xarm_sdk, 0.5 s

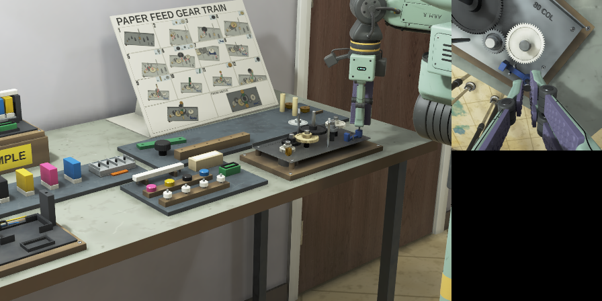R 517 -93 76, -1 0 -100, 56 -83 -1, 8. Base. Camera -505 1156 570, 72 -61 -34, -64 -77 1
arm.set_servo_cartesian([517.3, -92.6, 76.0, -179.7, 0.1, 34.1])
arm.set_gripper_position(55)
base.move(0.0, 0.0, 0.0)

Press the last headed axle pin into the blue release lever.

arm.set_servo_cartesian([517.2, -92.6, 57.3, -179.7, 0.1, 34.1])
arm.set_gripper_position(0)
base.move(0.1, 0.0, 0.0)
